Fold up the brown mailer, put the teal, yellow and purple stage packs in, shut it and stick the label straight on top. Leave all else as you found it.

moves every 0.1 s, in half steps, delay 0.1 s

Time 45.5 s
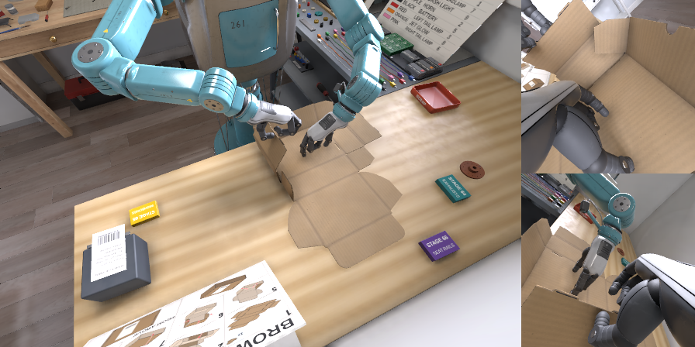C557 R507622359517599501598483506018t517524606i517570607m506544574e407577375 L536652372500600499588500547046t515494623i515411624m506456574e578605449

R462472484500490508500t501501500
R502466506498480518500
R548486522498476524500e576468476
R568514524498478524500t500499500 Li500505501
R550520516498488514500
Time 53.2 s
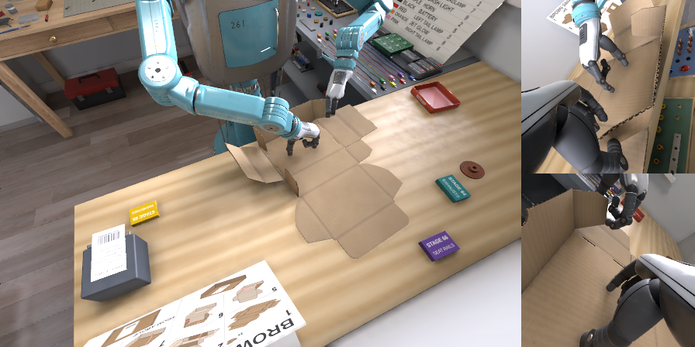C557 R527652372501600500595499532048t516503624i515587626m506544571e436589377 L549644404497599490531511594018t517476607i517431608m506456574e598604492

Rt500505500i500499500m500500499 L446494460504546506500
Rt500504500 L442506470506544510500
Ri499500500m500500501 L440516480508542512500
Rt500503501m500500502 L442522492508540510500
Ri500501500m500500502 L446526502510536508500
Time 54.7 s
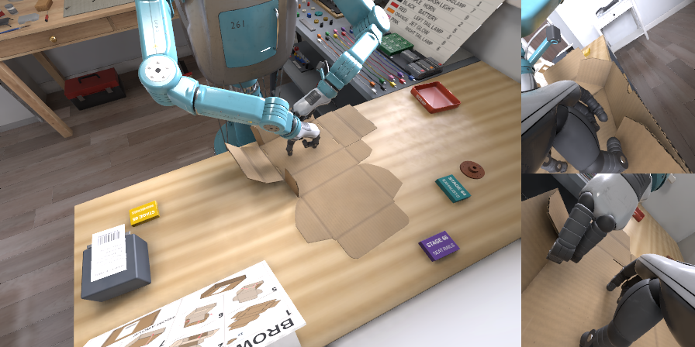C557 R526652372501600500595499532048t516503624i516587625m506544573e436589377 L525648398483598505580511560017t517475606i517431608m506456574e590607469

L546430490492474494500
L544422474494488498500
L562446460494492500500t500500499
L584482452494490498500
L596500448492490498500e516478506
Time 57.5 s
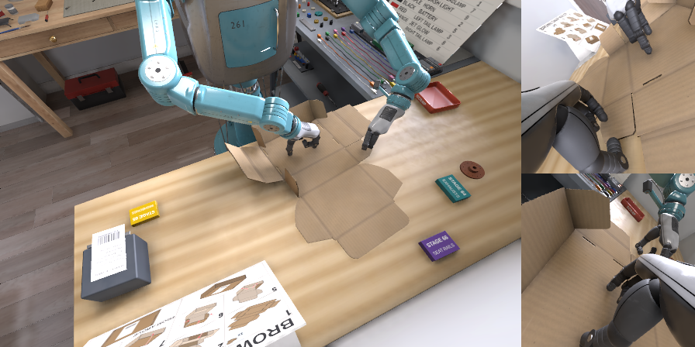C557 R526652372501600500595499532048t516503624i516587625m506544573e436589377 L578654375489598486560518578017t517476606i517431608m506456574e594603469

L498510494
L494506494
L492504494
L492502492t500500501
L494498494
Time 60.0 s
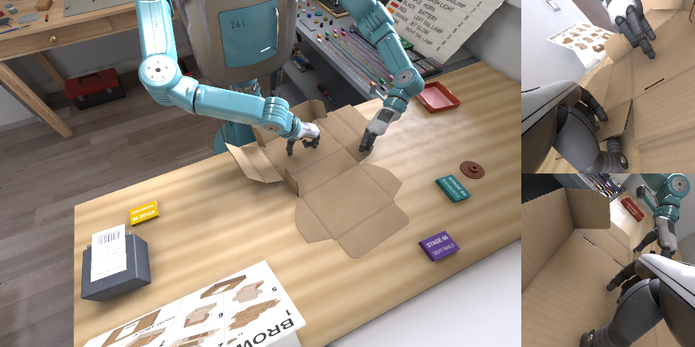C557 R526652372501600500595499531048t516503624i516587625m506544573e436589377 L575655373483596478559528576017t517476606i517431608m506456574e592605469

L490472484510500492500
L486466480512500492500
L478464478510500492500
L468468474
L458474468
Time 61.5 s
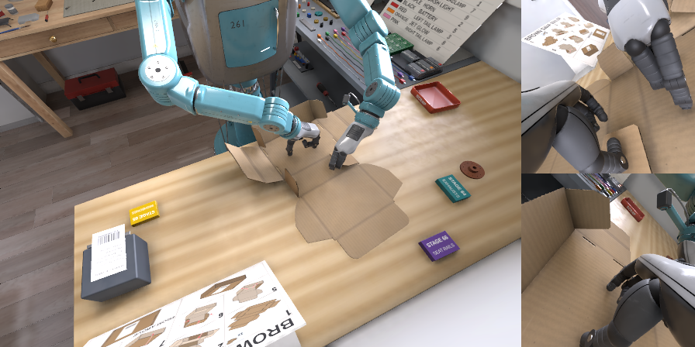C557 R526652372501600500595499532048t516503624i516587625m506544573e436589377 L550652355489598486560518578017t517476606i517431608m506456574e579604449

L498514496
L500508498
L504494502
L512476504e522488508
L522458508e532482512
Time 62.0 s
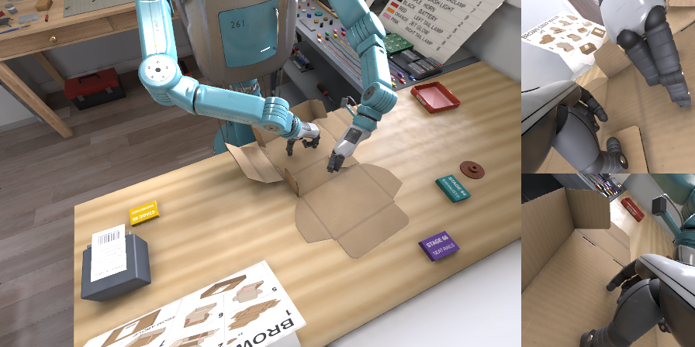C557 R526652372501600500595499531048t516503624i516587625m506544573e436589377 L550653356490598486560517578017t517475606i517431608m506456574e579604449

L528454514e532482518
L532456518e530482520
L536458518
L534456518
L532456520
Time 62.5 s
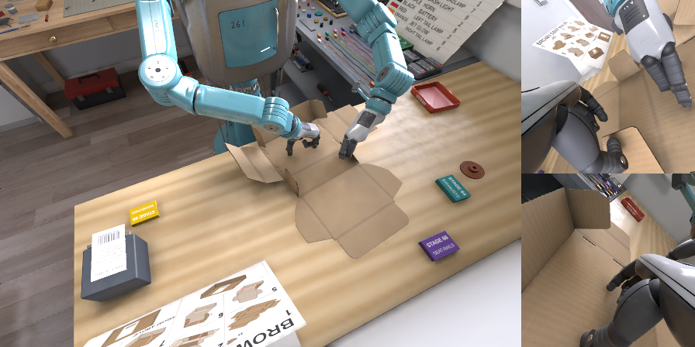C557 R526652372501600500595499532048t516503624i516587625m506544573e436589377 L557641360490598486560518578017t517476606i517431608m506456574e588599454

L540468548
L550482578
L556490594
L556492596
L552508594
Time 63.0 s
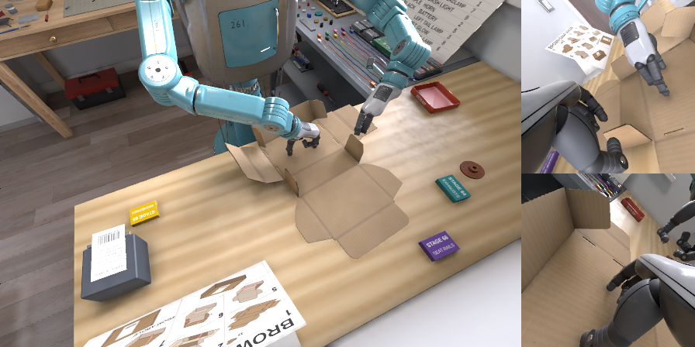C557 R526652372501600500595499532048t516503624i516587625m506544573e436589377 L570633378490598485560518578017t517476606i517431608m506456574e601595475

L550526592
L548546586
L544562578e512484576
L534578564
L526584548
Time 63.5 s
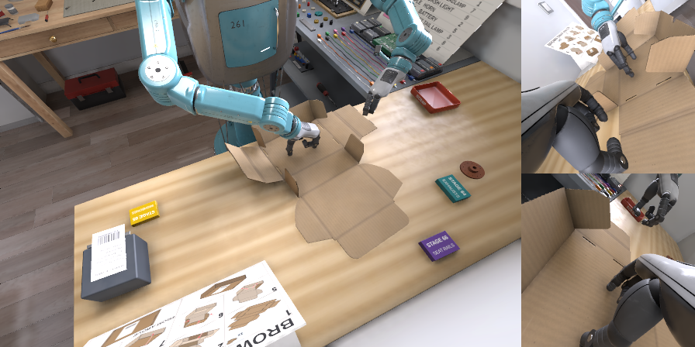C557 R526652372501600500595499531048t516503624i515587625m506544573e436589377 L581641400490598485560518578017t517476606i517431608m506456574e605592494

L516556524
L506522506
hold
hold
L500512498
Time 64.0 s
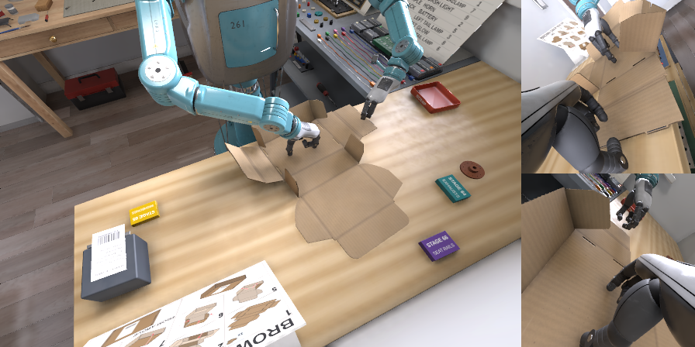C557 R526652372501600500595499532048t516503624i516587625m506544573e436589377 L584652406490598486560518578017t517476606i517431608m506456574e604593499

L498524496
L498524496
L498516498
L496510496
L494506494
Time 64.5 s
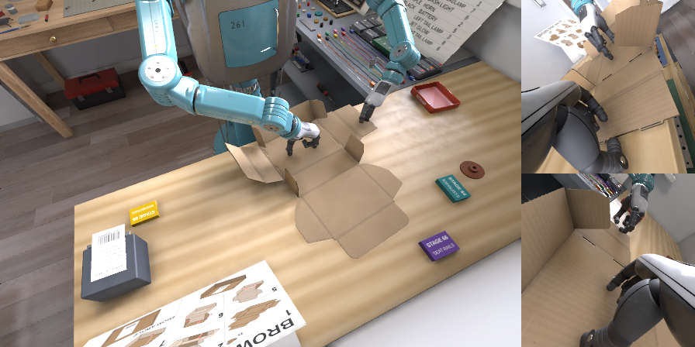C557 R526652372501600500595499532048t516503624i515587625m506544573e436589377 L584656406490598486560518578017t517475606i517431608m506456574e603595498

L492504494
L492504494
L494498496
L496492496
L496480494
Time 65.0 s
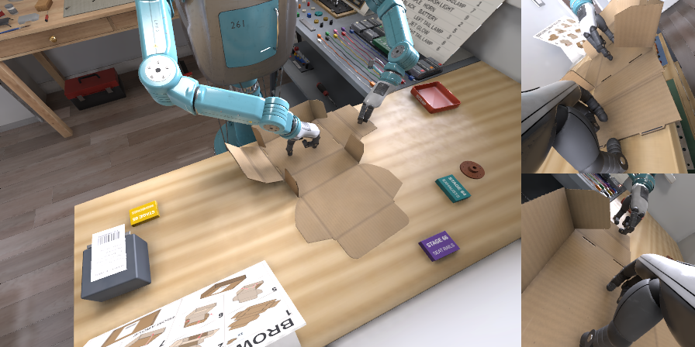C557 R527652372501600500595499532048t516503624i515587625m506544573e436589377 L583656405490599486560517578017t516476607i517431608m506456574e603595498

L492468494
L486460490t502499499
L480458486
L472460482
L468464480t502498499
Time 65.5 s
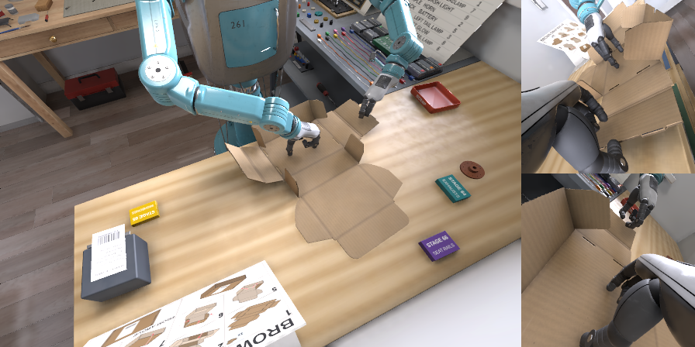C557 R527652372501600500595499532048t515503624i515587625m506544573e436589377 L580646404490598486560517578019t516477607i517431608m506456574e605592497

L466474480t502497499
L472484482
L488488492
L506492504
L534514516
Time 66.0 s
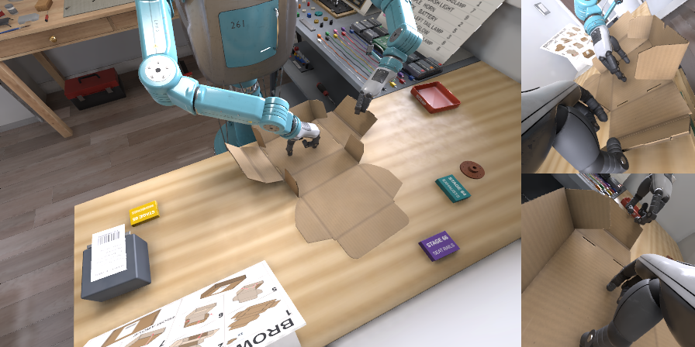C557 R526652372501600500595499531048t516503624i516587625m506544573e436589377 L575640401490598486560517578017t518475606i517431608m506456574e605592495

L550542526t499501500
L544562522
L530566514e494512506
L514544506
L506516500
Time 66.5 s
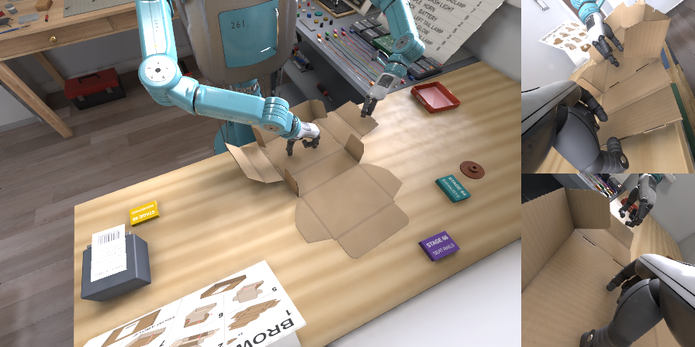C557 R526652372501600500595499531048t516503624i516587625m506544573e436589377 L584651406489598486560518578017t517475606i517431608m506456574e604592499

hold
hold
L498510496
L494518494
L488516490
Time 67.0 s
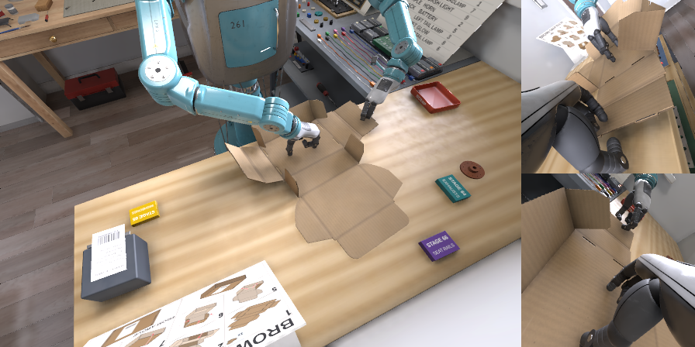C557 R526652372501600500595499531048t516503624i516587625m506544573e436589377 L584654406489598486560518578017t517476606i517431608m506456574e604594498

L482506486
L478494482
L476480480
L476458480
L476436482
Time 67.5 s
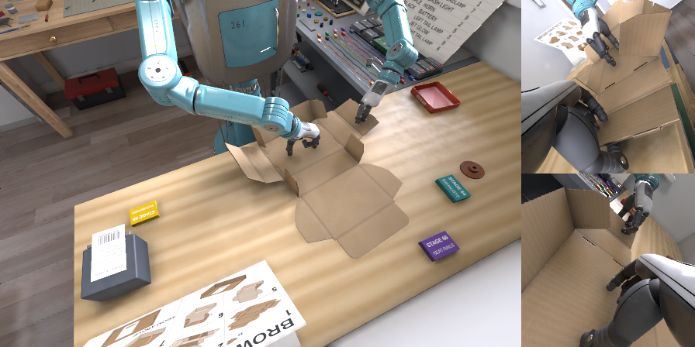C557 R526652372501600500595499532048t516503624i516587625m506544573e436589377 L578650402490598486560518578017t517476606i517431608m506456574e604594495

L472426482t500500501
L466426478
L458430472
L450434468
L442444464t500499499
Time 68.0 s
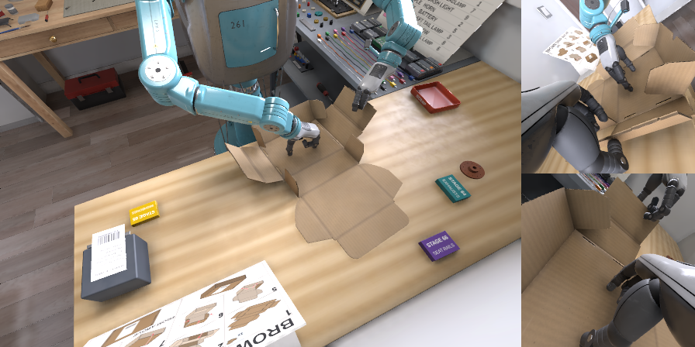C557 R526652372501600500595499531048t516503624i516587625m506544573e436589377 L568631396490598486560517578018t517476607i517431608m506456574e605591489

L438456462
L436466460
L436476460t500499499
L438486462
L450494468t500499500
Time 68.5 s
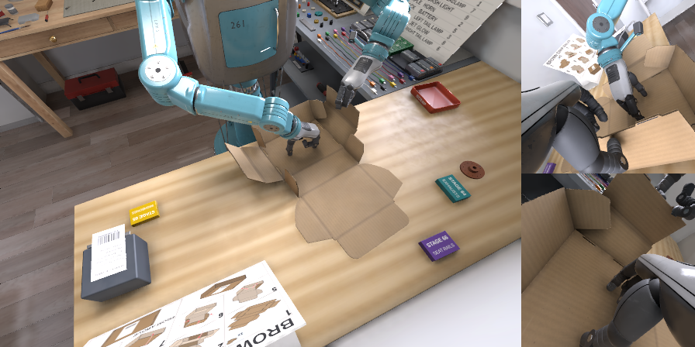C557 R526652372501600500595499532048t516503624i516587625m506544573e436589377 L552622387490598486560517578017t517476606i517431608m506456574e602593477

L500492498t500499500
L550490520500500500500
L572506496508504494500
L566528454516506488500
L548536418514506490500
